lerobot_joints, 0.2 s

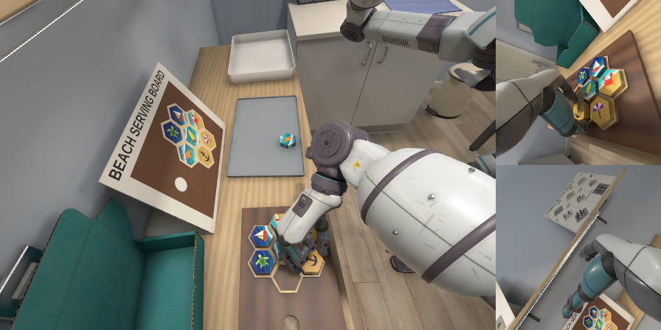R joints 105 56 -22 133 -144 77 -47, 679 -237 489, 74 67 3, 66 -74 11, 119, tips 21 -14 152, 30 130 154, 6 130 155. L joints 147 51 -109 116 62 -108 80, 699 324 46, -23 41 -88, -86 -51 -1, 28, tips 22 -25 153, 22 -90 155, 9 -56 78. Torso joints 292. Camera 771 471 571, 10 -61 -78, -99 -2 -11
{"right_j1.pos": 105.1, "right_j2.pos": 56.2, "right_j3.pos": -22.2, "right_j4.pos": 132.9, "right_j5.pos": -143.8, "right_j6.pos": 77.3, "right_j7.pos": -47.3, "right_grip.pos": 100, "right_thumb_x.pos": 21.3, "right_thumb_y.pos": -13.5, "right_thumb_z.pos": 151.9, "right_index_x.pos": 30.0, "right_index_y.pos": 129.6, "right_index_z.pos": 153.6, "right_middle_x.pos": 5.7, "right_middle_y.pos": 130.2, "right_middle_z.pos": 154.5, "left_j1.pos": 146.5, "left_j2.pos": 50.8, "left_j3.pos": -109.2, "left_j4.pos": 116.1, "left_j5.pos": 62.5, "left_j6.pos": -107.9, "left_j7.pos": 79.8, "left_grip.pos": 23, "left_thumb_x.pos": 21.8, "left_thumb_y.pos": -24.9, "left_thumb_z.pos": 153.1, "left_index_x.pos": 21.8, "left_index_y.pos": -90.3, "left_index_z.pos": 154.8, "left_middle_x.pos": 8.5, "left_middle_y.pos": -55.6, "left_middle_z.pos": 78.3, "t1.pos": 292.0}

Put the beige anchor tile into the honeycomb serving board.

{"right_j1.pos": 105.0, "right_j2.pos": 56.2, "right_j3.pos": -22.2, "right_j4.pos": 133.0, "right_j5.pos": -143.8, "right_j6.pos": 77.3, "right_j7.pos": -47.3, "right_grip.pos": 100, "right_thumb_x.pos": 21.2, "right_thumb_y.pos": -13.5, "right_thumb_z.pos": 151.9, "right_index_x.pos": 30.0, "right_index_y.pos": 129.5, "right_index_z.pos": 153.6, "right_middle_x.pos": 5.7, "right_middle_y.pos": 130.2, "right_middle_z.pos": 154.5, "left_j1.pos": 146.2, "left_j2.pos": 50.9, "left_j3.pos": -109.3, "left_j4.pos": 116.3, "left_j5.pos": 62.2, "left_j6.pos": -107.8, "left_j7.pos": 80.0, "left_grip.pos": 10, "left_thumb_x.pos": 21.8, "left_thumb_y.pos": -34.1, "left_thumb_z.pos": 152.2, "left_index_x.pos": 23.1, "left_index_y.pos": -80.8, "left_index_z.pos": 153.1, "left_middle_x.pos": 8.5, "left_middle_y.pos": -55.6, "left_middle_z.pos": 78.2, "t1.pos": 292.0}
